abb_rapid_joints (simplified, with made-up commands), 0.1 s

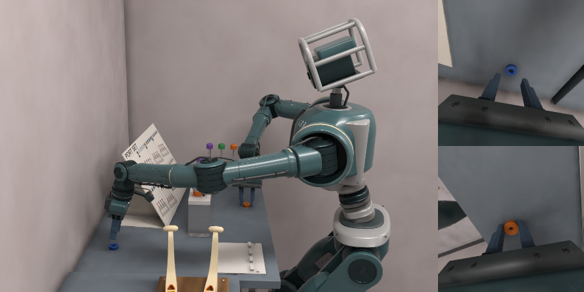R joints 90 39 -117 124 -105 68 -8, 331 -137 775, -1 -1 -100, 100 10 -1, 29. L joints 82 31 -92 50 -98 71 -144, 653 307 820, 21 4 -98, -28 96 -2, 44. Torso joints 334. Base. Camera -24 1522 1525, 26 -92 -29, -96 -28 2
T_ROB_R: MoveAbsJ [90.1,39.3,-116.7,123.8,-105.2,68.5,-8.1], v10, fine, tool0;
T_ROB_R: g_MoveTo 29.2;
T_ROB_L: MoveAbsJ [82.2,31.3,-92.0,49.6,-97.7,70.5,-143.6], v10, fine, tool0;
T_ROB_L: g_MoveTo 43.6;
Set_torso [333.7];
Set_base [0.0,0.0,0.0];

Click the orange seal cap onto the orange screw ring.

T_ROB_R: MoveAbsJ [92.0,39.5,-115.0,124.8,-102.5,70.1,-8.4], v80, fine, tool0;
T_ROB_R: g_MoveTo 17.9;
